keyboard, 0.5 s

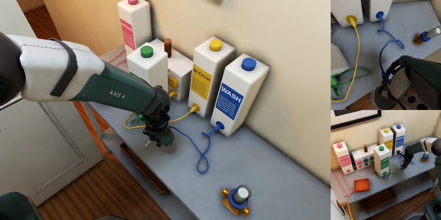R -55 660 371, -55 80 24, 73 60 -32, 4, tips 18 33 106, 19 58 107, 7 45 62. Base. Camera 760, -1 80 60, 100 1 0

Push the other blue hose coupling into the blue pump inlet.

> d18 s14 e3 x4 B 0 0 2.6
